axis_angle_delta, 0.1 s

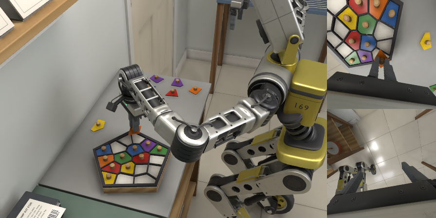R 320 -440 152, 0 0 -100, 0 -100 0, 110. L 429 355 92, 1 0 -100, 84 -54 1, 14. Base. Camera -47 1096 901, 34 -69 -64, -90 -44 0

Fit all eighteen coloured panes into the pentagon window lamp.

right position: 0.0 0.0 0.0; rotation: -0.96 -0.26 0.05 0.1
left position: -3.5 4.9 0.0; rotation: 0.28 0.14 0.95 1.6; gripper: 0.0
